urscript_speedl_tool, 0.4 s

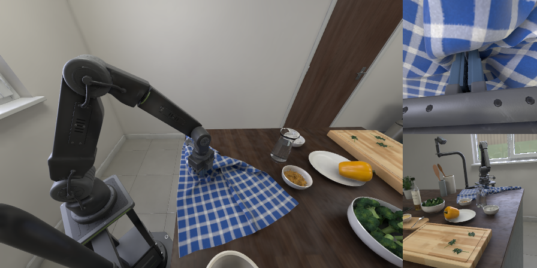R 1 468 367, 1 100 0, 70 0 72, 2. Camera 492, 0 59 81, 100 0 0

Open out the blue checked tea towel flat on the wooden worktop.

speedl(in_tool([-0.001, 0.000, -0.061, 0.00, 0.00, 0.00]), a=5)
rq_move(241)
